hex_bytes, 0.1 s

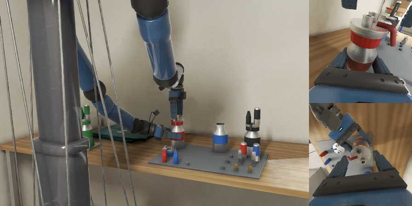R 104 316 1570, 0 100 0, 40 0 92, 78. L 106 423 1571, 96 26 11, 11 0 -99, 71. Base. Camera 1338, 0 16 99, 100 3 0

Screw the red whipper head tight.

8018047F97FA7FD5592B28008008008008008005D3800800800
